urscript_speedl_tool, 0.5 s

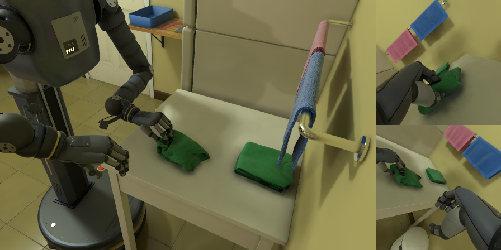R -170 471 427, 25 96 9, 91 -26 32, 41, tips 15 19 124, 21 75 125, 4 75 125, -12 76 121, -27 77 109. L -56 589 662, 62 72 -31, -65 69 32, 6, tips 15 -38 124, 21 -58 125, 4 -59 125, -13 -54 122, -27 -56 109. Base. Camera 1422, 2 61 79, 100 -4 0

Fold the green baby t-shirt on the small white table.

speedl(in_tool([0.000, 0.000, 0.000, 0.00, 0.00, 0.00]), a=5) # right
rq_move(145) # right
set_thumb([0.000, 0.000, 0.000]) # right
set_index([0.000, 0.000, 0.000]) # right
set_middle([0.000, 0.000, 0.000]) # right
set_ring([0.000, 0.000, 0.000]) # right
set_little([0.000, 0.000, 0.000]) # right
speedl(in_tool([0.000, 0.010, -0.008, 0.00, -0.01, -0.01]), a=5) # left
rq_move(190) # left
set_thumb([-0.001, 0.034, 0.005]) # left
set_index([0.001, -0.024, 0.003]) # left
set_middle([0.000, -0.017, 0.002]) # left
set_ring([0.000, -0.020, 0.000]) # left
set_little([0.000, -0.020, 0.000]) # left
set_base([0.000, 0.000, 0.000])
